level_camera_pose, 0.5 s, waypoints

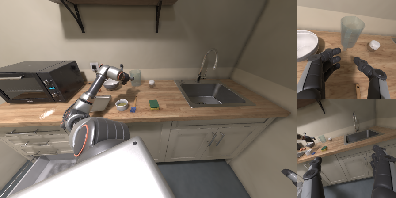R 412 296 88, -4 13 99, 98 19 1, 126, tips 0 -75 145, 23 74 147, 0 74 147, -23 74 147. L -174 344 788, 13 53 84, 99 -9 -9, 33, tips 0 28 144, 23 -23 146, 0 -23 146, -23 -23 146. Base. Head 60 34. Camera 1394, 0 57 82, 100 0 0
R603574272496513599598519501126t500500500i500500500m500500500r500500500 L457586447513553584599491491033t500500500i500500500m500500500r500500500 B500500500 E500500

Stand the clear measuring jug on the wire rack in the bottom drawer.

L467581454467567566589498546036t500500501i500497501m500497501r500497501
